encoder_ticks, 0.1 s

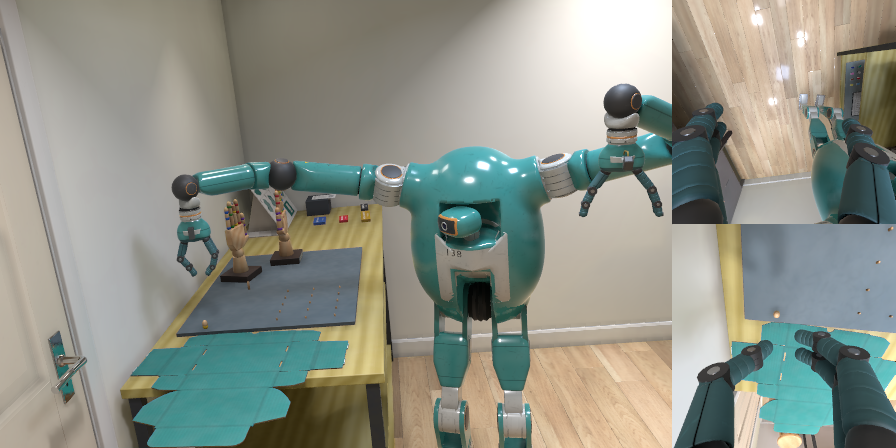R joints 75 98 -71 47 105 -93 -143, 365 -717 1038, 0 1 -100, -37 93 1, 24, tips 0 -21 146, 12 20 146, -12 20 147. L joints 94 92 -49 107 -65 113 -45, 368 348 1178, 0 0 -100, 0 -100 0, 126, tips 0 75 145, 12 -74 147, -12 -74 147. Torso joints 476. Base. Camera 1782 166 1560, -92 -31 -26, -29 95 -11
2905,3161,1244,2587,3246,985,423,24,0,-21,146,12,20,146,-12,20,147,3120,3096,1486,3267,1309,3331,1534,126,0,75,145,12,-74,147,-12,-74,147,476,0,0,2048

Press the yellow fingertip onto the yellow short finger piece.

2828,3137,1235,2575,3283,1064,483,23,0,-21,146,12,20,146,-12,20,147,3121,3095,1486,3267,1308,3331,1535,126,0,75,145,12,-74,147,-12,-74,147,476,0,0,2048
